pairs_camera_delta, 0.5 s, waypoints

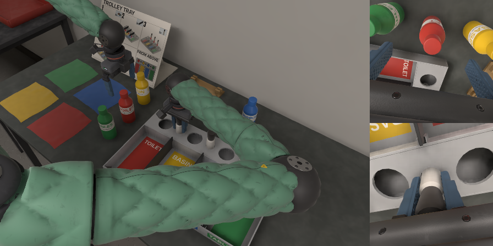R -19 16 1124, 0 67 74, -84 -40 36, 29. L -236 -148 1099, 1 67 75, 54 -63 56, 110. Base. Camera 922, 0 -67 -75

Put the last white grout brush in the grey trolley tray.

R: position x=+1 y=+3 z=+4 grip=+31 | L: position x=+1 y=+0 z=+1 rotation rx=-0.1 ry=+0.0 rz=+0.0 | base forward=+0 left=+0 turn_left=+0.0
